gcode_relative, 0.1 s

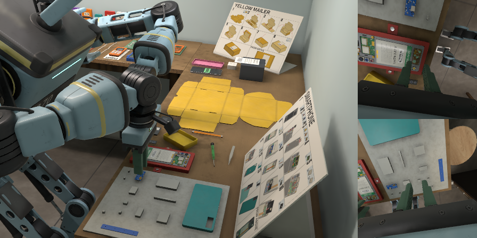R 481 -233 139, 0 0 -100, 0 -100 0, 22. L 400 4 58, 0 -1 -100, -100 2 0, 26. Base. Camera 728 -940 676, -19 86 -48, 97 24 4

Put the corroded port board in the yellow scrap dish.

T2 G91 G1 X0.0 Y0.1 Z-1.6
